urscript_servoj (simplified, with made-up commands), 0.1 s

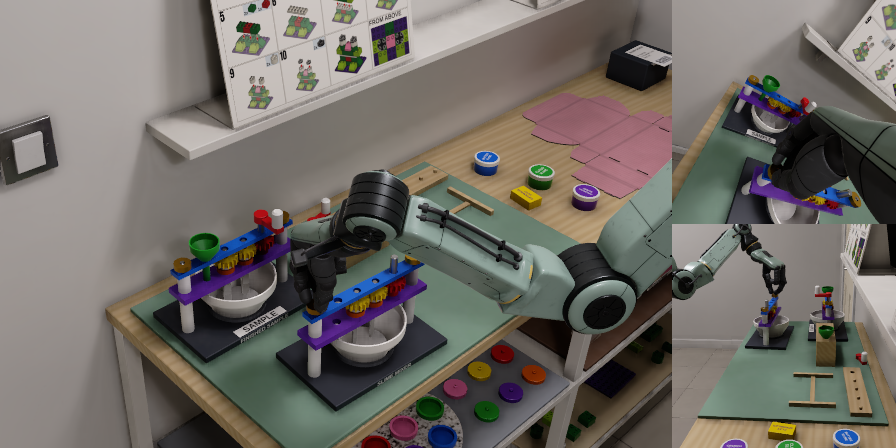R joints -38 29 95 -38 -107 56, 611 275 180, 1 -1 -100, 82 -57 1, 6, tips 19 43 149, 31 69 150, 8 68 150, -13 48 80. Torso joints 724. Base. Camera 115 1134 1000, 39 -72 -57, -87 -49 3
servoj([-0.6706, 0.5007, 1.6604, -0.6611, -1.8735, 0.9815])
rq_move(241)
set_thumb([0.019, 0.043, 0.149])
set_index([0.031, 0.069, 0.150])
set_middle([0.008, 0.068, 0.150])
set_ring([-0.013, 0.048, 0.080])
set_torso([0.724])
set_base([0.000, 0.000, 0.0000])

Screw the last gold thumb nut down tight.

servoj([-0.6631, 0.4940, 1.6857, -0.6374, -1.8715, 0.9463])
rq_move(236)
set_middle([0.008, 0.073, 0.152])
set_base([0.000, 0.000, 0.0001])
